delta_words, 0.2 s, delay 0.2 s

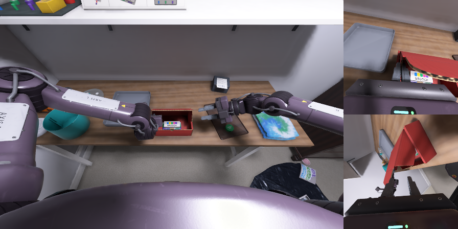R 148 465 334, -85 50 13, 39 79 -48, 36. L -103 535 369, -1 64 77, 100 -5 6, 2. Base. Head 0 54. Camera 677, 0 81 58, 100 0 0

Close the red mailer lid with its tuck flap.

R left 11 up 21 away 4 tipnear 20 ccw 1 tipleft 29 close 4 L down 1 tipaway 0 close 2 B500500500 E500500
